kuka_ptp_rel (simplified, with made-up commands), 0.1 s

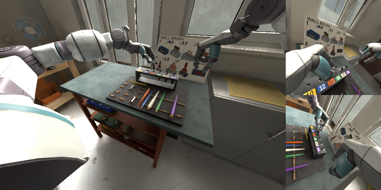R joints 131 16 -75 85 91 -69 4, 771 189 186, -1 0 -100, 41 91 0, 13, tips 22 34 153, 23 81 155, 8 55 93. L joints 95 89 -53 102 132 -47 22, 699 440 164, 1 -83 -56, -100 -6 6, 1, tips 21 -41 153, 24 -70 155, 9 -55 83. Torso joints 271. Camera 239 61 389, 53 55 -64, 72 -69 0

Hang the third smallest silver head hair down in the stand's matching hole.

R: GRIP(12.9)
L: PTP_REL {A1 -0.47, A2 -0.08, A3 -0.25, A4 0.01, A5 0.19, A6 0.56, A7 -0.55}
L: GRIP(0.5)
